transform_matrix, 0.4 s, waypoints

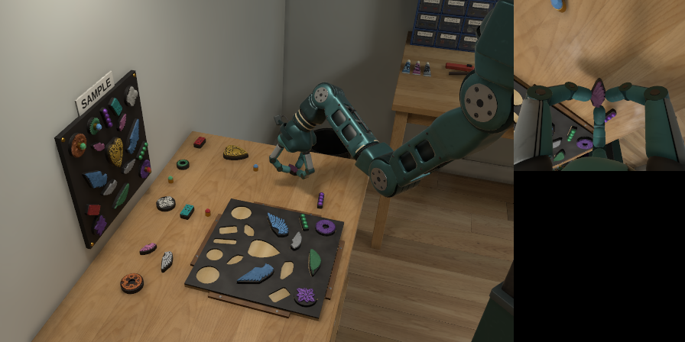R 564 33 50, 1 0 -100, -51 -86 0, 24, tips 0 -22 136, 16 10 136, -17 10 136. Base. Camera -316 722 906, 67 -43 -61, -54 -84 0
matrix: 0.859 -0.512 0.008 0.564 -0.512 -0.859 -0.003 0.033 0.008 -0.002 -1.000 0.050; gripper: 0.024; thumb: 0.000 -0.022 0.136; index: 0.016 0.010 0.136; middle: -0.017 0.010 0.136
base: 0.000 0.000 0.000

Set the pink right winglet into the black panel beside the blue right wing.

matrix: 0.859 -0.512 0.004 0.495 -0.512 -0.859 0.000 0.184 0.003 -0.002 -1.000 0.049; gripper: 0.008; thumb: 0.000 -0.016 0.133; index: 0.010 0.004 0.131; middle: -0.012 0.005 0.133
